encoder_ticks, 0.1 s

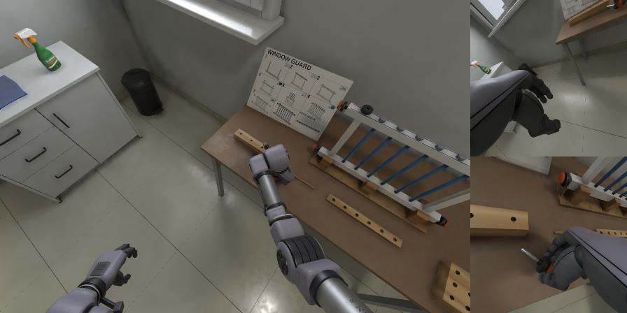R joints 32 -10 49 -25 -82 92, 573 -214 33, -4 34 -94, 12 -93 -35, 25, tips 14 25 124, 22 67 125, 5 64 124, -12 41 58, -27 38 53. L joints -38 26 135 12 -56 15, 291 318 120, 0 -2 -100, -100 10 -1, 44, tips 15 -17 124, 23 -76 125, 5 -76 125, -11 -40 66, -27 -38 59. Torso joints 477. Base. Head -6 60. Camera 226 -7 854, 50 -6 -87, -11 -99 0
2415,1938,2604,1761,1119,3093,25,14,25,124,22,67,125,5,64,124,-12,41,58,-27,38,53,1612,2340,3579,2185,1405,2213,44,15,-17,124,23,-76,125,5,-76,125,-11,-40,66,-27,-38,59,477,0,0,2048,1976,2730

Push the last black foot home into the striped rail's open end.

2386,1950,2730,1759,1054,2989,11,18,52,115,21,52,120,5,55,120,-12,42,56,-27,39,51,1612,2338,3579,2185,1405,2212,44,15,-17,124,23,-77,125,5,-76,125,-11,-40,66,-27,-38,59,477,0,0,2048,1976,2730
